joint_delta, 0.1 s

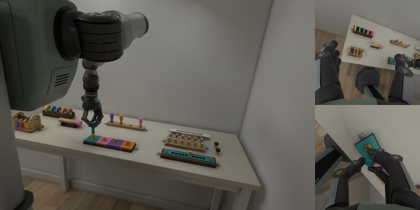R joints 105 8 -130 109 -50 2 -141, 434 -39 109, 1 0 -100, 85 -53 1, 17, tips 0 -13 144, 23 8 144, 0 22 148, -23 6 143. L joints 45 122 -27 140 -46 14 -127, 432 384 439, 61 -18 -77, 2 -97 25, 126, tips 0 76 145, 23 -74 147, 0 -74 147, -23 -74 147. Torso joints 814. Base. Camera -411 -427 520, 95 6 -30, 9 -99 9

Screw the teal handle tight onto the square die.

R468523541494455483761485t500505498i500503501m500486496r500503501 L500500499500500500500500
